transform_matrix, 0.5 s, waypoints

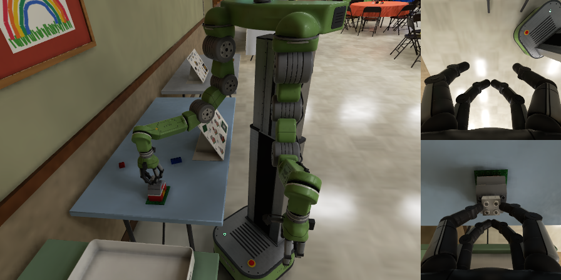R 503 -207 884, 0 0 -100, -74 67 0, 25, tips 18 -19 146, 18 22 146, -18 5 147, -18 -4 147. L 335 463 975, 0 0 -100, -72 -69 0, 76, tips 18 46 147, 18 -46 146, -18 -8 147, -18 8 147. Base. Camera 770 716 1680, -47 -70 -54, -81 58 -6
right matrix: -0.670 -0.742 0.001 0.503 -0.742 0.670 -0.002 -0.207 0.001 -0.002 -1.000 0.884; gripper: 0.025; thumb: 0.018 -0.019 0.146; index: 0.018 0.022 0.146; middle: -0.018 0.005 0.147; ring: -0.018 -0.004 0.147
left matrix: 0.694 -0.720 0.004 0.335 -0.720 -0.694 -0.003 0.463 0.005 -0.001 -1.000 0.975; gripper: 0.076; thumb: 0.018 0.046 0.147; index: 0.018 -0.046 0.146; middle: -0.018 -0.008 0.147; ring: -0.018 0.008 0.147
base: 0.000 0.000 0.000

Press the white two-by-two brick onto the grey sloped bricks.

right matrix: -0.677 -0.736 0.002 0.501 -0.736 0.677 -0.002 -0.208 0.000 -0.002 -1.000 0.878; gripper: 0.010; thumb: 0.018 0.004 0.135; index: 0.018 -0.013 0.129; middle: -0.018 -0.030 0.122; ring: -0.018 0.030 0.123
left matrix: 0.691 -0.723 -0.001 0.335 -0.723 -0.691 0.000 0.463 -0.001 0.000 -1.000 0.975; index: 0.018 -0.046 0.147; ring: -0.018 0.007 0.147
base: 0.000 0.000 0.001
